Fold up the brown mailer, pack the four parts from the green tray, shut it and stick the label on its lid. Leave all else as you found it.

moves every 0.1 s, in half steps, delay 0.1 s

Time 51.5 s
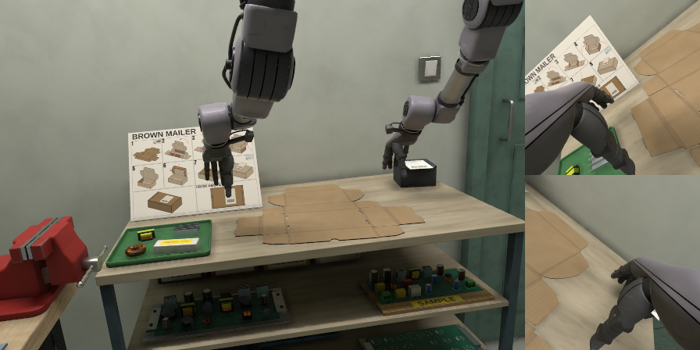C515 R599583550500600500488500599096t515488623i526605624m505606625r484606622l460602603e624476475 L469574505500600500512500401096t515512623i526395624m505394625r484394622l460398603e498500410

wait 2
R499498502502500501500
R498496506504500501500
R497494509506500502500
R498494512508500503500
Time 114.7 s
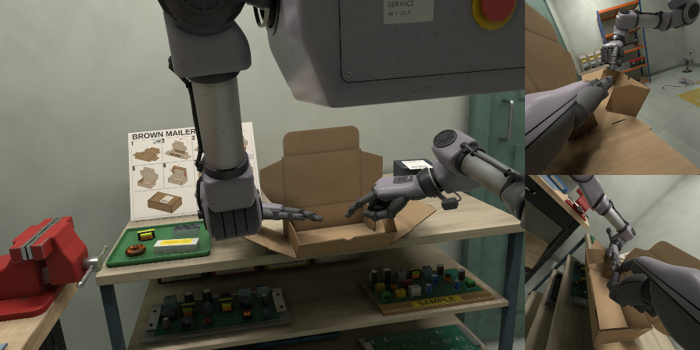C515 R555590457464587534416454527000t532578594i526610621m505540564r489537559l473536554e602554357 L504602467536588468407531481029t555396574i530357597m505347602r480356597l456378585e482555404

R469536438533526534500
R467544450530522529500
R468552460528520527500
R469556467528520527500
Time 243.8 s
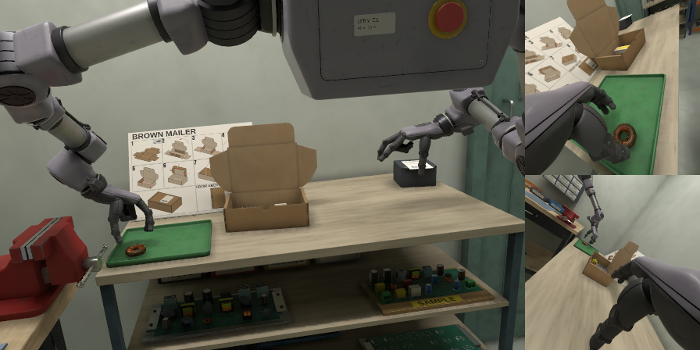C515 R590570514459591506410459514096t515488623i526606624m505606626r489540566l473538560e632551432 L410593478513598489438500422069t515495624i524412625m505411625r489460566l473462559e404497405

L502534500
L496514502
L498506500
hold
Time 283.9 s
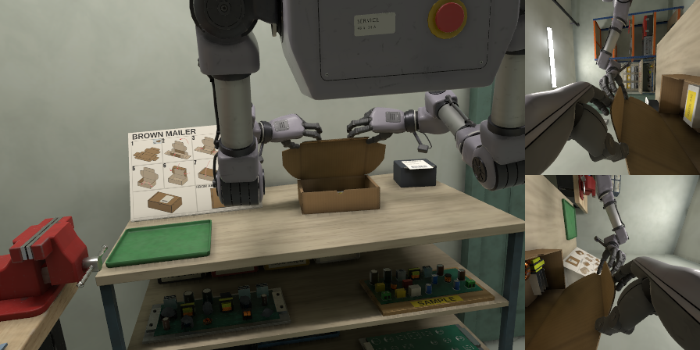C515 R569554542449539577415462463059t517509625i524583625m505583625r489540565l473538559e614555437 L529553543555539574417538541061t513491624i524416626m505414625r489460566l473462560e484555440

R494520490548510488500t499503500m500501500r500500497 L504520490548488510500i500498500
R498502496500500500500t499501500i501500500m500502500l500500498 L500504494500500500500t503501500
R504484502452488514500t499501500i500501500m500502500r500501498l500501498 L496484500450512488500t504501500i500499499
R512470512426482524500t499500500m500502500l500501499 L486470512424518480500
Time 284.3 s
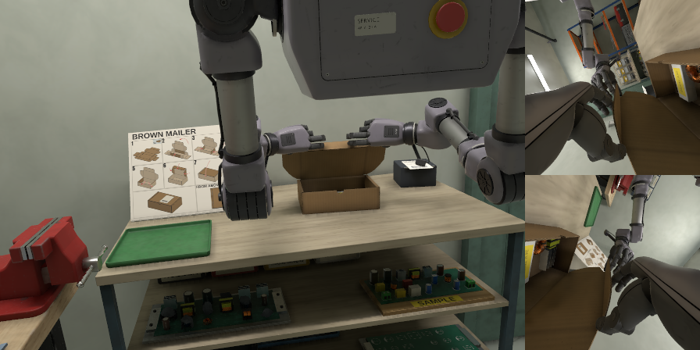C515 R569556540456521587411478461057t516510625i524581625m505582625r489540561l473538556e612558429 L530556541548521585413522543062t512491624i524415626m505414625r489460566l473462560e487558432

R520470512420482526500t499499500i500501500r500501501l500501500 L480472512420516478500i500499499
R532474506424486524500t499501500i500502500m500502501r500500502l500500502 L468476508426512478500
R548476502434492522500t499499500i500504500m500502501r500499505l500499505 L454476504436508480500
R568480486454498516500r500499505 L434480490454504486500i500501500
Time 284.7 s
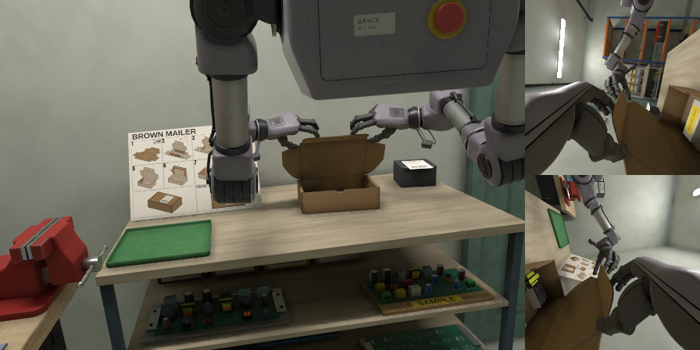C515 R572551541441552561422445472059t515509625i524583625m505584625r488541561l473539555e620552442 L526551542562552559423556531063t515492624i524413625m505414625r489460566l473462560e479553445

R578488472478500506500t500501500i500501500m500498500 L422488476476502494500t500498500i500503500m500502500
R564514470520492490500t500503500i500498500r500500501 L436512472520508508500t500497500i500502500m500501500
R544534482560482478500t501509499i500494500m500495499r500500498l500500498 L454534482560518520500t500491500i500504500m500504499r500500499l500500499
R532544490580476472500t500501500i500498500m500499500r500500501l500501500 L466546492580524526500t500499500i500501500m500501500r500500501l500500499
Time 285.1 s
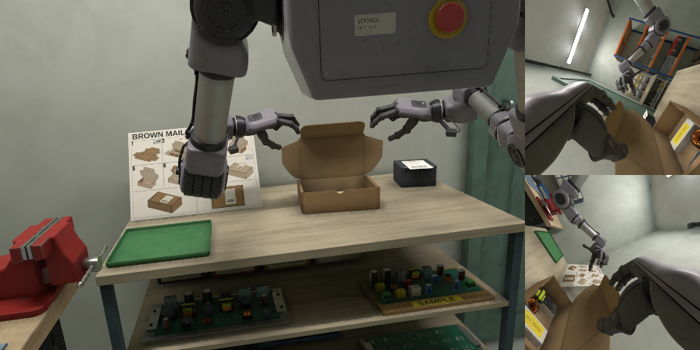C515 R586550536437559551424438479059t515510625i524585625m505583626r489540566l473538560e635547441 L512550538566558548426563525060t515490624i524415625m505415625r489460566l473462560e463550445

R532548492584474470500r500500501l500500501 L468548494586526528500i500502500m500501500l500500501
R532548490582474468500i500501500m500502500r500500501l500500501 L468548492586524526500r500500501l500500501
R530546492578476470500 L470546494580524524500
R518528496550486482500 L480528496550516516500
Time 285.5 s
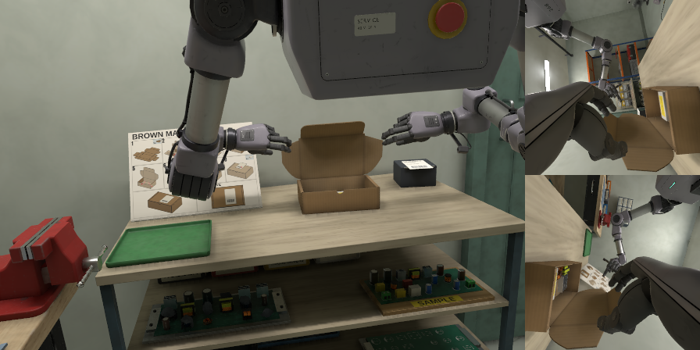C515 R593558535436536568423479439056t515512625i524583625m505582625r489540566l473538560e638546439 L505558537567535566426521564057t515489624i524417625m505417625r489460566l473462560e459549443

R508510500520494492500
L500500502502500502500
hold
R500500506t500501500i500498500m500498500 L502500506t500498500i500502500m500501500
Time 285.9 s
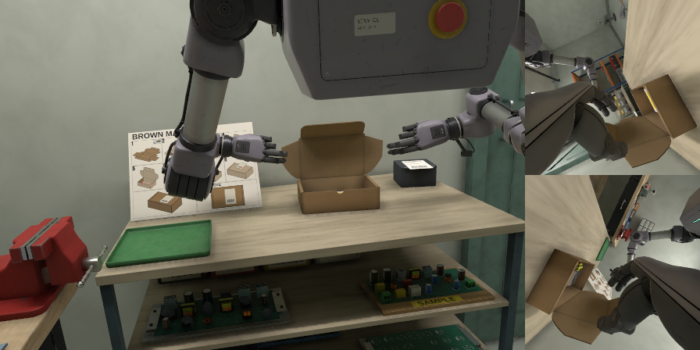C515 R595562535434525571427501432057t515511625i524583625m505583625r489540566l473538560e638546438 L503562537569525568430500571057t515489624i524417625m505417625r489460566l473462560e458549442

R498504534t500505500i500495500m500495500 L504504530t500495500i500505500m500505500
R496506562498500502500 L510506558498498500500
R488506576i500498500m500499500 L520508572t500498500i500501500m500501500
R480510568t501510498i500495499m500496499r500500498l500500498 L530512564t500494500i500503500m500502500r500500499l500500499
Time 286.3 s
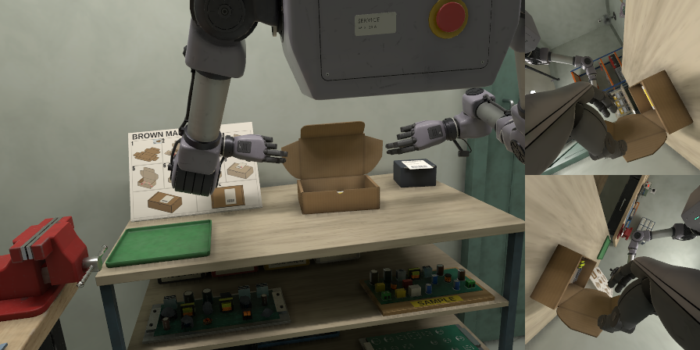C515 R595563541434526571427500432049t515515625i523579625m505579625r489540566l473538559e635545445 L504563542569526568429501571050t515486624i523421625m505420625r489460566l473462560e461547448

R470516550t500502500i500498500m500497500r500499500l500499500 L536516548500498500500t500500501i500501500m500501500
R462516540t500503500i500498500r500500499l500499500 L538516540t500497500i500504500m500505500
R466514534t500508499i500495500m500494499r500500499l500500499 L534512532t500496500i500504500m500505500
R476510526t500502500i500498500m500498500r500500501l500501501 L526508524i500504500r500500501l500500501
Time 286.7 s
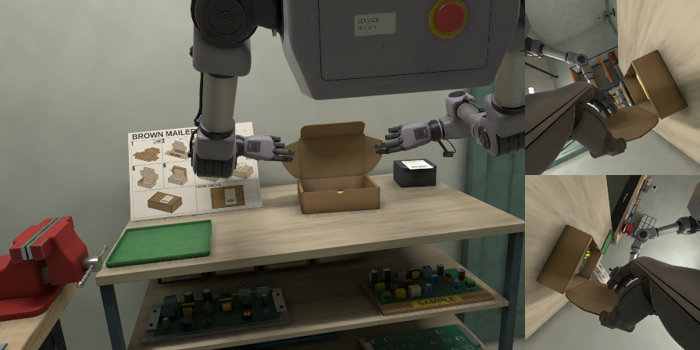C515 R589565553434525570427499432042t515519624i523576625m505576625r489540565l473537559e625541458 L511565554568525569429501570046t515484624i523423625m505422625r489460566l473462559e470542460

R486506514i500500501m500500501r500500501 L514506512t500497500i500500501m500500501
R488504502t501509499i500499500m500499500r500501500l500501500 L510504502t501489499i500501500m500501500r500500499l500500499
Rt502512499i500499500m500499500r500501498l500500498 Lt502487499m500501499r500500497l500500498
R492502498r500500497 Ll500500497
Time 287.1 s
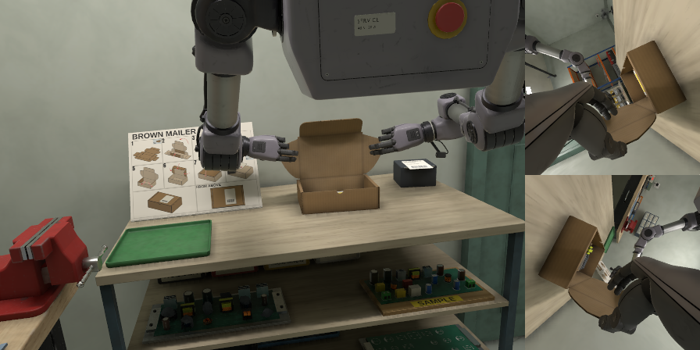C515 R587566556435526571426500432045t513514625i523574626m505574625r489540566l473538560e623539462 L513566557567526569428501570049t513489624i523426626m505425626r489460566l473462560e473541463

Rr500500497l500500498 Lr500499498
Lr500499498l500499498
Rl500500499
Rl500500499
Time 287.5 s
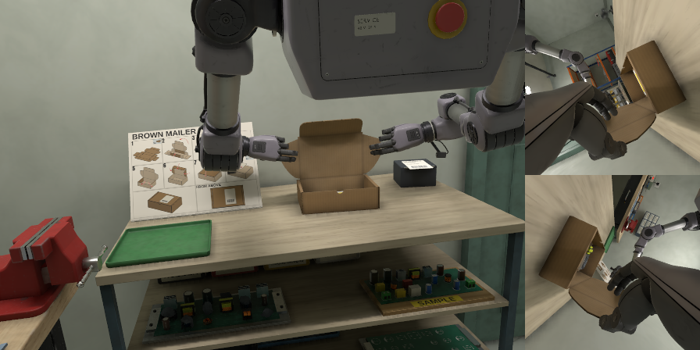C515 R587566556435526571426500433043t513514624i523573625m505573625r489541562l473538557e623539461 L513566557567526570428501569046t513488624i523427625m505427624r489459562l473462556e473541463

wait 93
R500502500t502511499 L498502498
R508502500t502508500i500502500m500502500r500500501l500500501 L490500500t502491500i500498500m500497501r500500501l500500501
R510500502t502501500i501505500m500506500r500500503l500500503 L490500504t502497500i501494500m500494501r500501503l500501503
R506500506t502499500i500503500m500503500r500499504 L494502506i500496500m500496501r500501504l500501504
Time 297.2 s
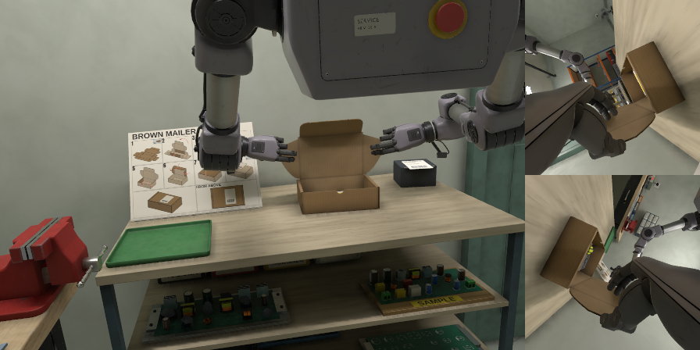C515 R588566557435526571426500432039t513519624i523573625m505573625r489541562l473538556e623539462 L512566557567526569428501570042t514483624i523427625m505427624r489459562l473462556e472540463

R502500510t501496500i500503500m500503500l500500503 L498502510t501502500i500497500
R500500514 L498500514l500500501
R500500510 L500498510
hold
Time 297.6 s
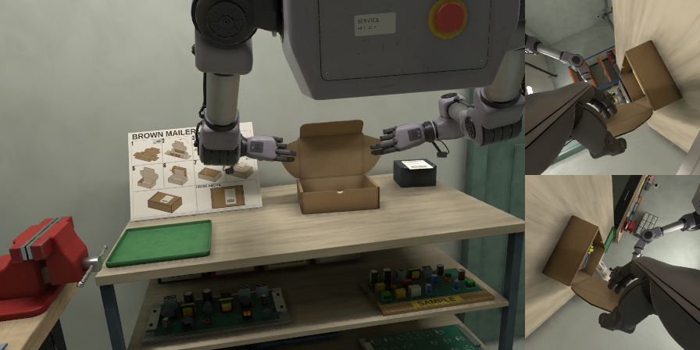C515 R588566558434526571427499432046t515516624i523577625m505577625r489540566l473538560e623536465 L512567560568526569429501570046t515484624i523422625m505422625r489460566l473462560e472538466

hold
hold
R496498502t500502500i500499500m500499500 L504498502t500499500i500501500m500501500
R490496504500498500500t500505500i500498500l500500499 L508498502t500496500m500502500
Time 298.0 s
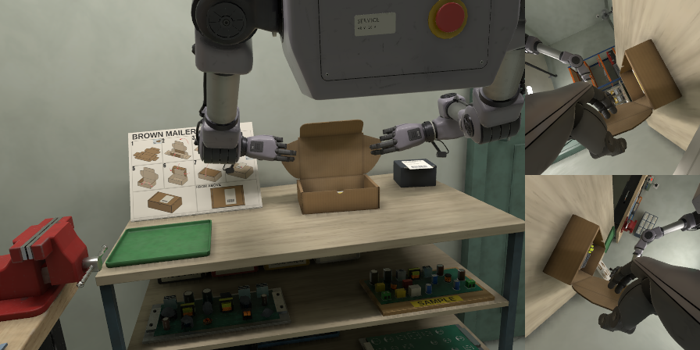C515 R588566559434526571427499432047t515516624i523578625m505578625r489540566l473538560e623536465 L512566560568526569429501570047t515484624i523422625m505422625r489460566l473462560e472537467

R486496504t501509499i500496499m500497499r500501498l500500498 L512496502t500492499i500503500m500504499r500500498l500500498
R486498502502498498500t500501500i500499500m500499500r500501500l500499500 L512496500502500502500t500499500i500500501m500501500r500500501l500501500
R492500500t500497500r500500501 L508498500t500502500i500501500r500500501l500500501
Rl500500501 Lr500500501l500500501
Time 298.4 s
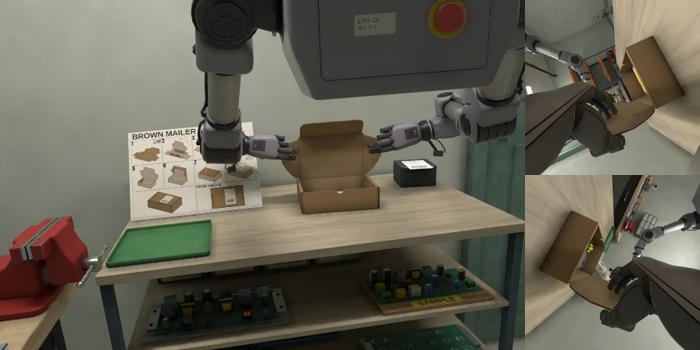C515 R586566560433526570428500431038t515522624i523575625m505576624r489540565l473538559e621536466 L514566560568526569429501570039t515479624i523424625m505425625r489460565l473463558e473538467

Lm500499500
Rt500501500i500499500m500499500 Lt500499500i500502500m500502500
Rt500505500i500495500m500496500 Lt500495500i500504500m500505500
Rm500496500 Li500504500
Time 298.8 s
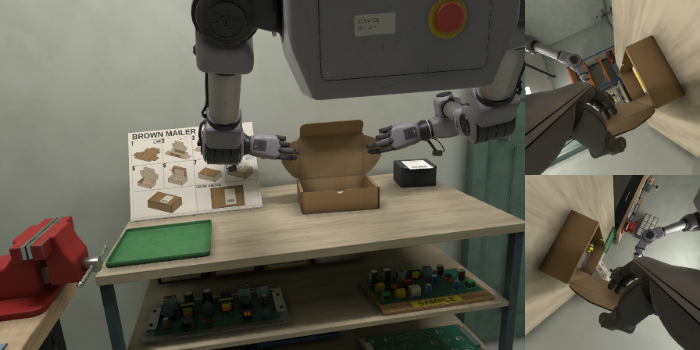C515 R586566560433526570428500431043t515517624i523576625m505576625r489540566l473538560e621536466 L514566560568526569429500570043t515482624i523425625m505424625r489460566l473463560e474538467

Rt500504500i500495500m500496500 Li500505500m500505500
Rt500504500i500495500m500496500 Lt500497500i500504500m500505500
Ri500495500m500496500 Lt500497500i500504500m500505500
Rt500504500i500495500m500496500 Lt500496500i500504500m500505500
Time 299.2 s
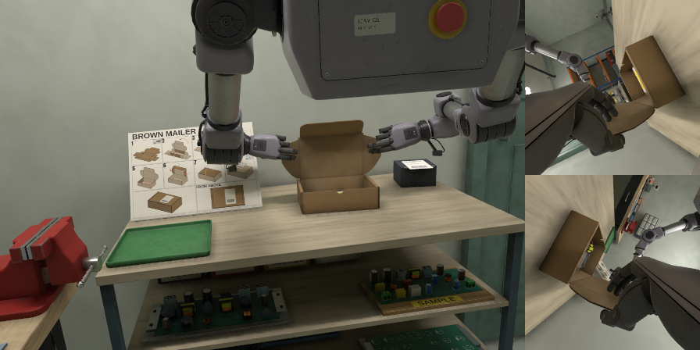C515 R586566560433526570428500431032t515523624i523570625m505571625r489540566l473538560e621536466 L514566560568526569429500570032t515477624i523430625m505431625r489460566l473463560e474538467

Rt500504500i500495500m500496500 Lt500496500i500504500m500505500
Rt500504500i500495500m500496500 Lt500496500i500504500m500505500
Rt500504500i500495500m500496500 Lt500496500i500504500m500505500
Rt500504500i500495500m500496500 Lt500499500i500504500m500503500
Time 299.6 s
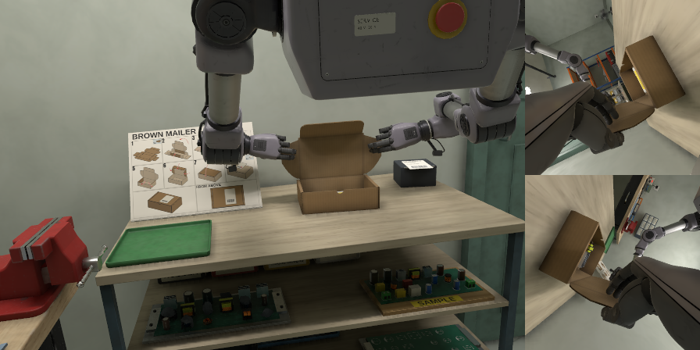C515 R586566560433526570428500431022t515527624i522563625m505566625r489540566l473538560e621536466 L514566560568526569429500570023t515474624i522435625m505437625r489460566l473463560e474538467

Rt500504500i500495500m500496500 Lt500501500i500504500m500500499
Rt500499500i500495500m500496500 Li500505500
Ri500495500m500496500 Li500505500
Ri499495500m500501500 Li500505500
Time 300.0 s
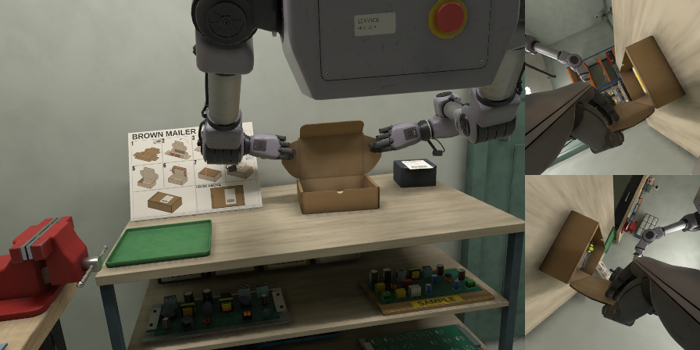C515 R586566559433526570428500431014t515530624i521558625m505562625r489540566l473538560e621536466 L514566560568526569429500570020t515474624i522440625m505438625r489460566l473463560e474538467

Ri499494500m500501500 Li500505500
Rt501509498i500497498m500496498r500500499l500500499 Li500505500m500499501
Rt501517495i500494496m500492497r500500497l500500497 Lt500498500
Rt502518495i500494496m500491497 Lt501489498i500503498m500504499r500500499l500500499
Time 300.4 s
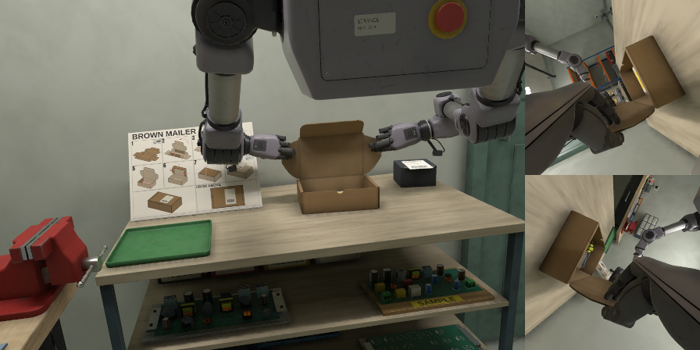C515 R586566559433526570428500431013t515529624i521553626m505561625r489540566l473538559e621536466 L514566560568526569429500570017t515474624i521446625m505438625r489460566l473463560e474538467

Rt501513496i499493497r500500497 Lt501481495i499507497m500509497r500500497l500500497
Rt501509498i499492497m500492497r500500497l500500498 Lt502479494i499507497m500509496
Rt501511497i499491496m500492496r500500497l500500498 Lt501485495i499508496r500500497
Rr500500497l500500498 Lt501488496i499512495m500507497r500500497l500500498
